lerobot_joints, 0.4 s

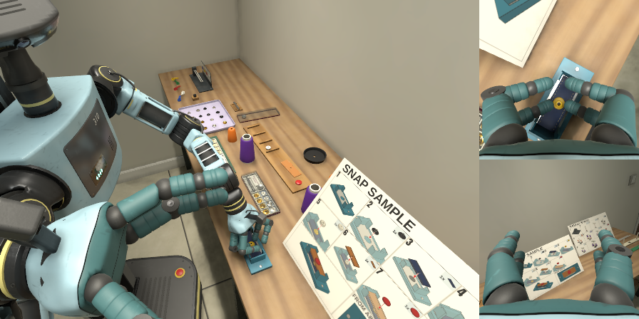R joints 21 51 47 142 -119 89 -58, 408 -394 491, 100 -3 -7, -4 -97 -22, 112, tips 19 -66 131, 19 66 131, -19 66 131, -19 -66 131. L joints 47 8 -69 92 -147 74 -63, 478 -114 27, 37 -36 -86, -70 -71 0, 13, tips 19 14 109, 19 -15 109, -19 -15 109, -19 15 109. Torso joints 647. Base. Camera 433 -515 703, 2 75 -66, 100 -6 -4
{"right_j1.pos": 20.9, "right_j2.pos": 50.8, "right_j3.pos": 46.9, "right_j4.pos": 142.2, "right_j5.pos": -119.3, "right_j6.pos": 89.1, "right_j7.pos": -57.7, "right_grip.pos": 100, "right_thumb_x.pos": 18.6, "right_thumb_y.pos": -65.9, "right_thumb_z.pos": 131.2, "right_index_x.pos": 18.6, "right_index_y.pos": 65.7, "right_index_z.pos": 131.2, "right_middle_x.pos": -18.6, "right_middle_y.pos": 65.7, "right_middle_z.pos": 131.2, "right_ring_x.pos": -18.6, "right_ring_y.pos": -65.7, "right_ring_z.pos": 131.2, "left_j1.pos": 47.0, "left_j2.pos": 7.6, "left_j3.pos": -68.7, "left_j4.pos": 91.7, "left_j5.pos": -147.1, "left_j6.pos": 73.7, "left_j7.pos": -62.8, "left_grip.pos": 12, "left_thumb_x.pos": 18.6, "left_thumb_y.pos": 14.4, "left_thumb_z.pos": 109.3, "left_index_x.pos": 18.6, "left_index_y.pos": -14.9, "left_index_z.pos": 109.3, "left_middle_x.pos": -18.6, "left_middle_y.pos": -15.2, "left_middle_z.pos": 109.3, "left_ring_x.pos": -18.6, "left_ring_y.pos": 15.0, "left_ring_z.pos": 109.3, "t1.pos": 646.7, "forward.pos": 0.0, "left.pos": 0.0, "turn_left.pos": 0.0}

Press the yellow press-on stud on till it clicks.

{"right_j1.pos": 20.9, "right_j2.pos": 50.8, "right_j3.pos": 46.9, "right_j4.pos": 142.2, "right_j5.pos": -119.3, "right_j6.pos": 89.1, "right_j7.pos": -57.7, "right_grip.pos": 100, "right_thumb_x.pos": 18.6, "right_thumb_y.pos": -65.8, "right_thumb_z.pos": 131.2, "right_index_x.pos": 18.6, "right_index_y.pos": 65.7, "right_index_z.pos": 131.2, "right_middle_x.pos": -18.6, "right_middle_y.pos": 65.7, "right_middle_z.pos": 131.2, "right_ring_x.pos": -18.6, "right_ring_y.pos": -65.7, "right_ring_z.pos": 131.2, "left_j1.pos": 47.0, "left_j2.pos": 7.6, "left_j3.pos": -68.7, "left_j4.pos": 91.6, "left_j5.pos": -147.0, "left_j6.pos": 73.7, "left_j7.pos": -62.8, "left_grip.pos": 1, "left_thumb_x.pos": 18.6, "left_thumb_y.pos": 7.4, "left_thumb_z.pos": 109.3, "left_index_x.pos": 18.6, "left_index_y.pos": -8.2, "left_index_z.pos": 109.3, "left_middle_x.pos": -18.6, "left_middle_y.pos": -8.4, "left_middle_z.pos": 109.2, "left_ring_x.pos": -18.6, "left_ring_y.pos": 8.2, "left_ring_z.pos": 109.3, "t1.pos": 646.7, "forward.pos": -0.1, "left.pos": 0.1, "turn_left.pos": 0.0}
